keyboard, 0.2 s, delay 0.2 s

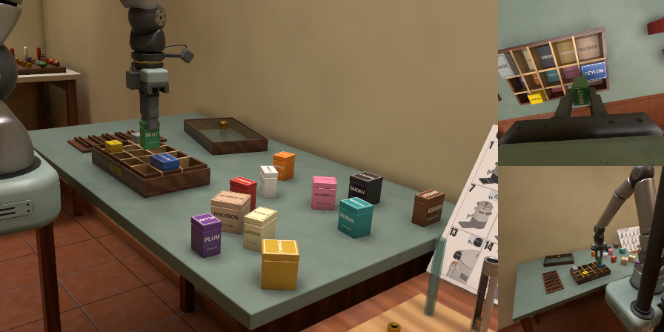R -206 269 1116, 1 100 0, 53 -1 -85, 29. Base. Camera 411, 1 31 95, 100 -4 0

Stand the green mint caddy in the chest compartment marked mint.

> a30 w28 e20 x29
